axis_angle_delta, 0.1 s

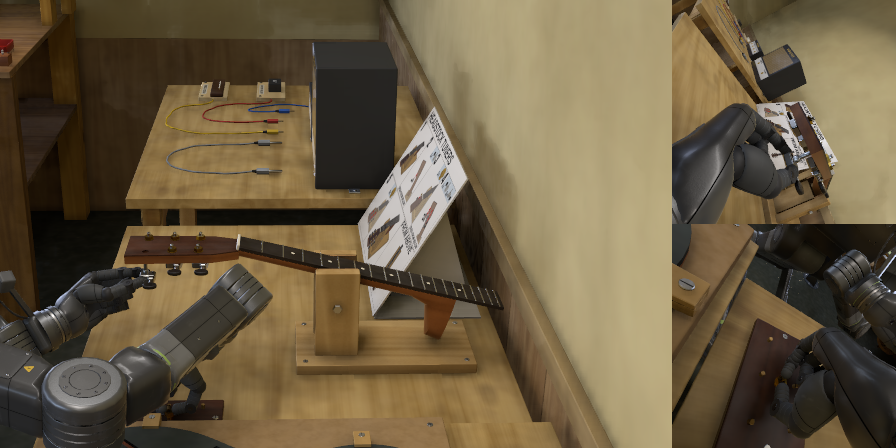R 455 -176 17, 0 0 -100, -90 43 0, 1, tips 18 34 106, 19 56 108, 6 43 67, -10 41 60, -21 40 54. L 445 17 149, 94 -22 27, -24 -97 1, 5, tips 15 -32 124, 16 -59 126, 7 -45 63, -10 -43 56, -22 -42 51. Base. Camera 295 -1468 865, 28 88 -39, 96 -30 2

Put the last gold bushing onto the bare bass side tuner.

right position: 0.0 -0.1 0.4; gripper: 0.0; thumb: 0.0 0.7 -0.4; index: 0.1 -0.8 -0.5; middle: 0.0 0.0 -0.2; ring: 0.0 0.1 -0.2; little: 0.0 0.1 -0.2
left position: 0.0 0.0 0.3; gripper: 0.0; thumb: 0.2 -1.8 -0.6; index: 0.3 1.8 -0.7; middle: 0.0 0.0 0.0; ring: 0.0 0.0 0.0; little: 0.0 0.0 0.0
base: 0.0 0.0 0.0
